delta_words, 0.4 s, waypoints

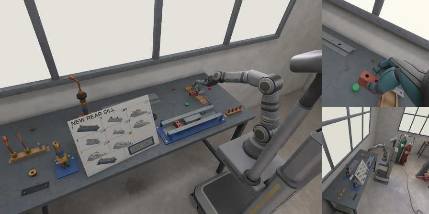R 283 839 1092, -34 93 -15, -43 -1 90, 19, tips 13 22 104, 20 54 106, 5 54 105. Base. Camera 960, 4 67 74, 100 -7 0

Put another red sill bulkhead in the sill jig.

R right 21 up 1 near 44 ccw 29 close 15t501516495i499491498m500492497 B500500500
